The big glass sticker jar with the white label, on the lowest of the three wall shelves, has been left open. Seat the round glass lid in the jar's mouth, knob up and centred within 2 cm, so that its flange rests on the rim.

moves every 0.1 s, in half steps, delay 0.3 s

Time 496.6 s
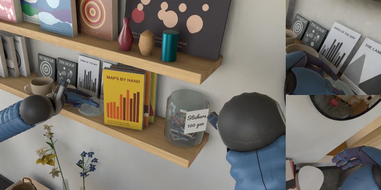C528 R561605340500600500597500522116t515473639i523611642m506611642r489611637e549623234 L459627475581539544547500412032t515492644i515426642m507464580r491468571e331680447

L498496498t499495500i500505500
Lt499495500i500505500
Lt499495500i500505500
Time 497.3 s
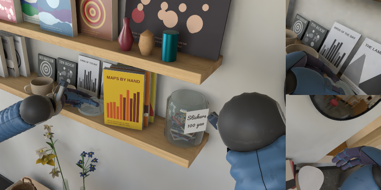C528 R561605340500600500597500523116t515473639i523611642m506611642r489611637e549623234 L459627475581539544547500412023t516487644i515434642m507464580r491468571e331680447

Lt499496501i500503499m500502500r500500499
Lt499492501i501505498m500501497r500500497
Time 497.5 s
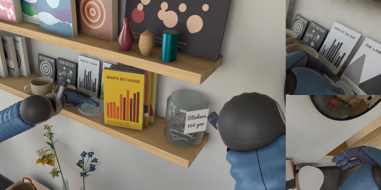C528 R561605341500600500597500523116t515473639i523611642m506611642r489611637e549623234 L459627475581539544547500412022t516488644i515438642m507464580r491468571e331680447

Lt499487501i501510496m500500496r500500496
Lt499491501i501508497m500500496r500500496
Lt500491501i501509497m500500496r500499496
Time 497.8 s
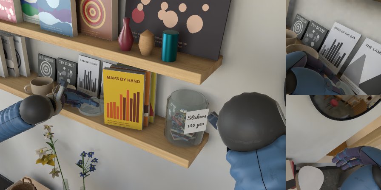C528 R561605341500600500597500523116t515473639i523611642m506611642r489611637e549623234 L459627475581539544547500412020t516488645i515440642m506465580r491468570e331680447

Lt500491500i501510496m500500496r500499496
Lm500500496r500499497
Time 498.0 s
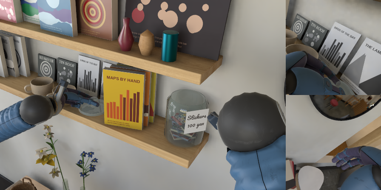C528 R561605340500600500597500523116t515473639i523611642m506611642r489611637e549623234 L459627475581539544547500412019t516486645i515441642m506464578r491468568e331680447

Lt500491500i501511496m500500496r500499497
Lt500490501m501500496r500499497
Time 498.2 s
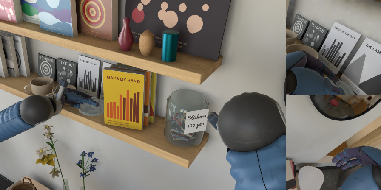C528 R561605340500600500597500523116t515473639i523611642m506611642r489611637e549623234 L459627475581539544547500412018t516485645i515441642m506464576r491468565e331680447

L497486492t500489501m501500496r500499497
L491468483i501512496m500500496r500499497
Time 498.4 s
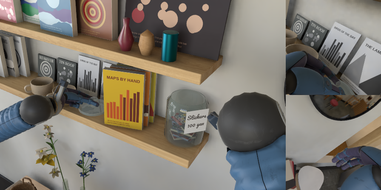C528 R561605340500600500597500523116t515473639i523611642m506611642r489611637e549623234 L459627475581539544547500412018t516485645i515441642m506463575r491467563e331680447

L479458464r500499498
L464458441500500498500t500488501i501514495m500500496r499498498
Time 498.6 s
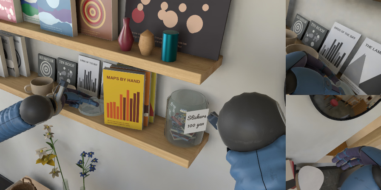C528 R561605340500600500597500523116t515473639i523611642m506611642r489611637e549623234 L459627475581539544547500412018t516485645i515441642m506463573r491466561e331680447

L452462424502500496500t500486501i502516494m501500497
L446464414502502494500t501484500i503518493m501500497
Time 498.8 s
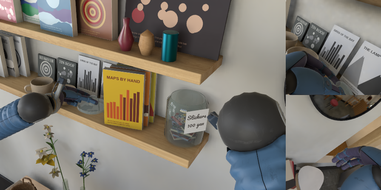C528 R561605341500600500597500523116t515473639i523611642m506611642r489611637e549623234 L459624474581539544547500412017t516484645i515441642m507463572r491466559e331679447

L455462410502502494500t501482500i504520492m500500497e476486466
L475458408502502494500i503521491e482468467
